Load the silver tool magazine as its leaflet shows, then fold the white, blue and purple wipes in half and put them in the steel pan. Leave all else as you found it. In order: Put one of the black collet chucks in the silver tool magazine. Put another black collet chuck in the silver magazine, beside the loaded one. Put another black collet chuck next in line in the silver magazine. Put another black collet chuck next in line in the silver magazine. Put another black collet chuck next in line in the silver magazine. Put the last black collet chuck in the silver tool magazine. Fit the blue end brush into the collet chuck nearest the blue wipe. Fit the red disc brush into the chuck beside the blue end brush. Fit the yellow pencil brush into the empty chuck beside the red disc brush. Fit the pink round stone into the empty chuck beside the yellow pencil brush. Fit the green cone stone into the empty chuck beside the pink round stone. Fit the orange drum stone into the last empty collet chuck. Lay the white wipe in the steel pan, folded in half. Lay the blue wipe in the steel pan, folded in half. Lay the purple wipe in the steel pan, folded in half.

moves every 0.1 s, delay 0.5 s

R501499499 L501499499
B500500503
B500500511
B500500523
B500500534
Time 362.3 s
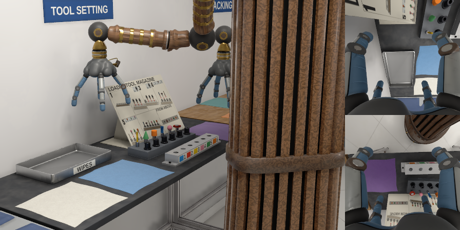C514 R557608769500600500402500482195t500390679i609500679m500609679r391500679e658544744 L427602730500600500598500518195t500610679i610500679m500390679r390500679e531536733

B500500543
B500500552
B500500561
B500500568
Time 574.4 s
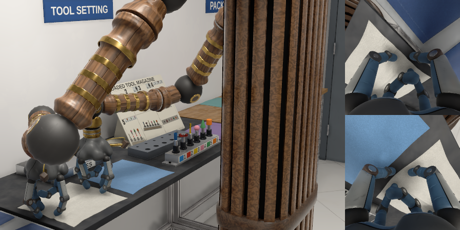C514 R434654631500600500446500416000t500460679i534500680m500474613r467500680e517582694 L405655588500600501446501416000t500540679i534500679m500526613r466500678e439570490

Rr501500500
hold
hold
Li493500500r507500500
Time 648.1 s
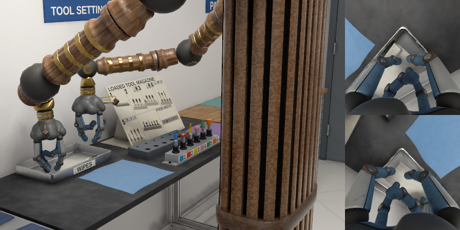C514 R418635709500600500445500416000t500460679i520500679m500474613r475500679e519552731 L389650670510599493446500416000t500528679i517500679m500526613r472500678e410555577

Lr489500501
Lr489500501
Lr489500501
L501499498500497500500r489500500
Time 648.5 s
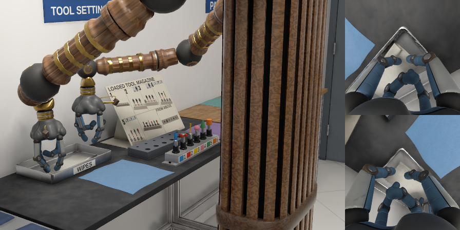C514 R418635709500600500445500416000t500460679i520500679m500474613r475500679e519552731 L389650670510599493446500416000t500527679i517500679m500526613r462500677e410555577

L501499497500494500500r491500500
L501499497501491500500
L501499496501489500500
L502499496500488500500
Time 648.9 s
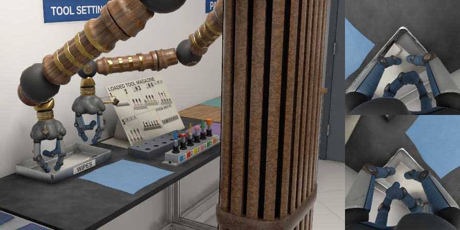C514 R418635709500600500445500416000t500460679i520500679m500474613r475500679e519552731 L389650670510599493446500416000t500527679i517500679m500526613r449500679e410555577

L502499496500487500500
L501499496500486500500e500502498
L501499495500485500500e500501497
L501499495500486500500
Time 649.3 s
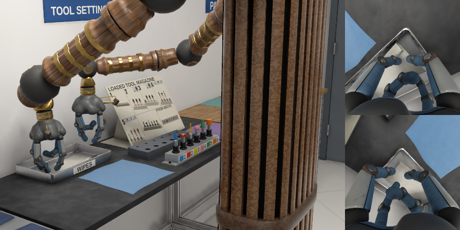C514 R418635709500600500445500416000t500460679i520500679m500474613r475500679e519552731 L389650669511599495457500410000t500528679i517500679m500526613r440500679e410556574

L501499496500486500500
L501499496500487500500
L501499496500489500500
L501499497500491500500
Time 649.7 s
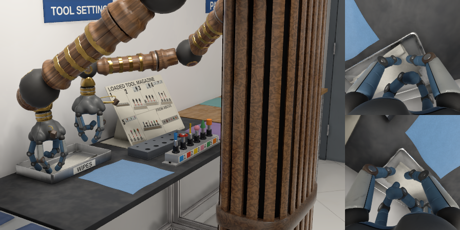C514 R418635709500600500445500416000t500460679i520500679m500474613r475500679e519552731 L389650668512599497477500403000t500527679i517500679m500526613r440500679e410558571

L501499497500493500500
L501499498500496500500
hold
hold
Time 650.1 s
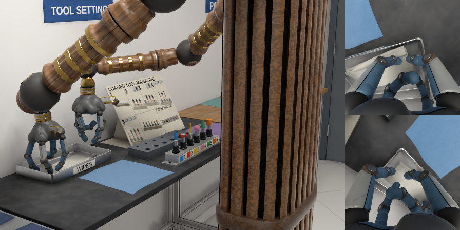C514 R418635709500600500445500416000t500460679i520500679m500474613r475500679e519551731 L389650666512599499494500400000t500527679i517500679m500526613r440500679e411560569

hold
L502500499
L502502499
L502503499
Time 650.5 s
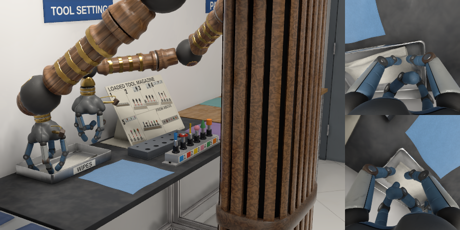C514 R418635709500600500445500416000t500460679i520500679m500474613r475500679e519551731 L389650666512599500503500400000t500527679i517500679m500526613r440500679e412561567

L502502499
L502501499
hold
hold
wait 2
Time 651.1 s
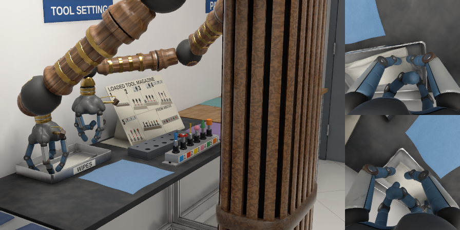C514 R418635709500600500445500416000t500460679i520500679m500474613r475500679e519551731 L390651666512599500503500400000t500527679i517500679m500526613r440500679e413562567

L500500499
hold
hold
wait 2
L501500499
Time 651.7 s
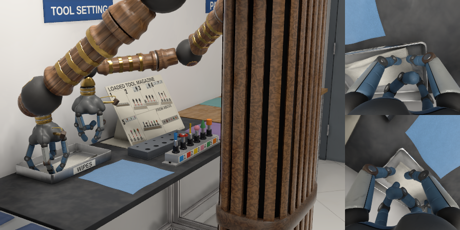C514 R418635709500600500445500416000t500460679i520500679m500474613r475500679e519551731 L390651666512599500503500400000t500527679i517500679m500526613r440500679e413562567

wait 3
L501500499
hold
hold
L501501499
hold
hold
L500500499
L499500500
L498500501
L497500502
L497500502
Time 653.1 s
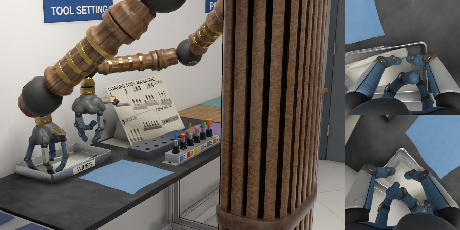C514 R418635709500600500445500416000t500460679i520500679m500474613r475500679e519551731 L390652666512599500503500400000t500527679i517500679m500526613r441500678e413562568

L497500502
L497500501
L497500501
L497500501
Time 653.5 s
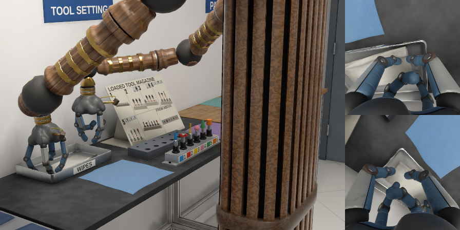C514 R418635709500600500445500416000t500460679i520500679m500474613r475500679e519551731 L389652667512599500503500400000t500527679i517500679m500526613r442501678e413562568

L496500502
L496500502
L497500502
L497500501
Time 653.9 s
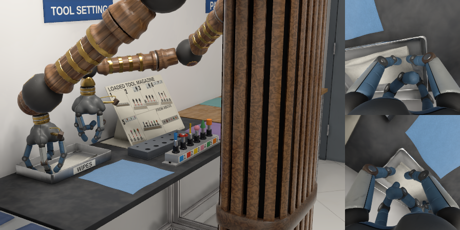C514 R418635709500600500445500416000t500460679i520500679m500474613r475500679e519551731 L387652668512599500503500400000t500527679i517500679m500526613r442501678e413561570

L497500501
L498500501
L498500501
hold
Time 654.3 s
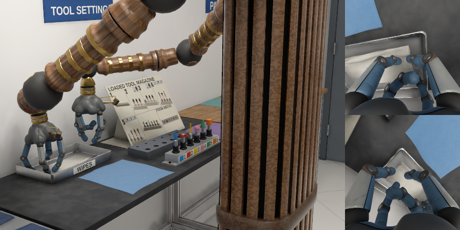C514 R418635709500600500445500416000t500460679i520500679m500474613r475500679e519551731 L385652669512599500503500400000t500527679i517500679m500526613r442501678e412560572

hold
hold
L501497499
L501494499
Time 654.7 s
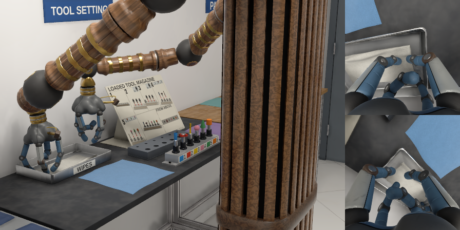C514 R418635709500600500445500416000t500460679i520500679m500474613r475500679e519551731 L383652670512599500503500400000t500527679i517500679m500526613r442501678e412559574

L501490499
L501487499
L501486499500502500500e494492501
L501486498500505501500
L502485498501510502500
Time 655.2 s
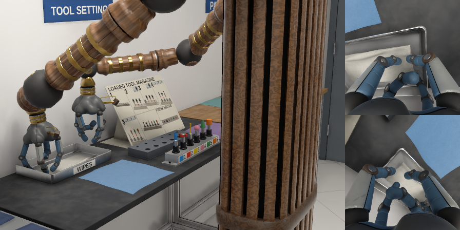C514 R418635709500600500445500416000t500460679i520500679m500474613r475500679e519551731 L383652670512599500503500400000t500527679i517500679m500526613r441500678e412559574

L504484498501515503500
L507485496501518503500
L509486494501518503500
L510488494501517503500
